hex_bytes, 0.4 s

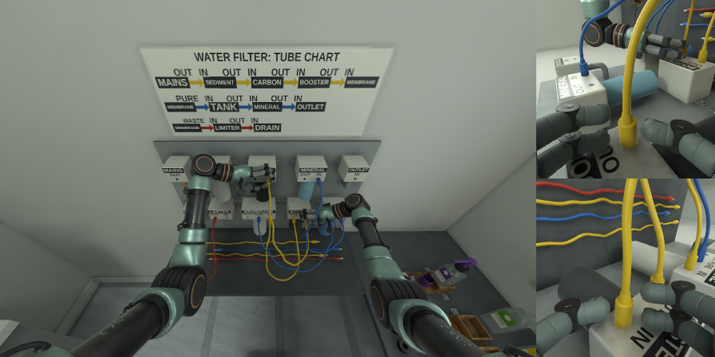R 158 664 473, -73 66 18, -68 -72 -14, 23, tips 0 -21 130, 12 20 131, -12 20 130. L 9 432 474, 88 43 19, -45 89 10, 24, tips 0 21 130, 12 -20 131, -12 -20 130. Base. Head 0 41. Camera 861, 0 66 75, 100 0 0

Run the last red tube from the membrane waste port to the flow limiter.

8E579C6759538327C5D3080080D7FD8008008008008008009147DB70C800800800D2A8008008008008008008008008007FB800800800800
